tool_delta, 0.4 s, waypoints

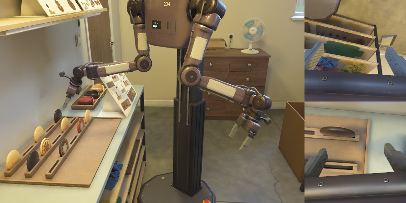R -514 563 1445, -49 87 5, -5 -8 100, 102. L 378 626 1059, -45 89 -5, 12 0 -99, 110. Base. Camera 696, -1 37 93, 100 2 0

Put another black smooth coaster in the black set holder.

R508458502499510519499 L500500500499500498500 B501501500
